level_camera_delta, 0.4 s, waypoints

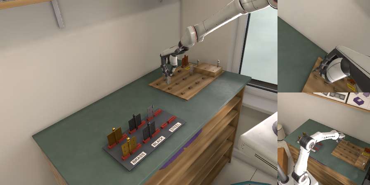R 124 533 1091, -5 100 6, -69 -8 72, 0, tips 22 55 176, 34 74 177, 9 75 177, -14 58 81, -31 59 74. Base. Camera 671, -6 51 86, 99 11 0

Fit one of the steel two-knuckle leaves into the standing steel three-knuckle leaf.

R465500416500500500501t502516494i498491496m499492496r499503498l500500499 B500500500
